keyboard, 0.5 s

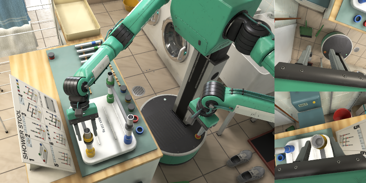R -125 862 453, 19 85 -48, -93 1 -36, 52. L 300 804 477, 0 100 1, -52 0 85, 50. Base. Camera 1906, 7 78 62, 100 -8 0

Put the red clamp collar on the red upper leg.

R> d2 r45 w2
